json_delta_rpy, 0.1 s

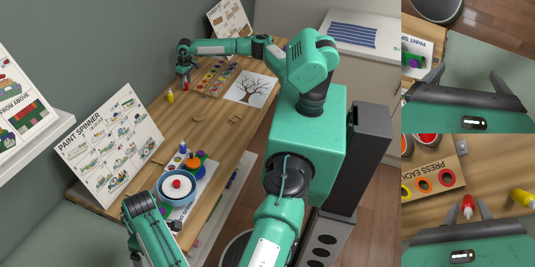R 649 -547 40, 1 0 -100, 24 97 0, 47. L 415 413 137, 0 0 -100, 0 100 0, 110. Base. Camera 117 827 1050, 23 -69 -68, -95 -31 0

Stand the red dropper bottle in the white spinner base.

{"right": {"position": {"x": -0.1, "y": 0.4, "z": -0.3}, "grip": 0.22}}
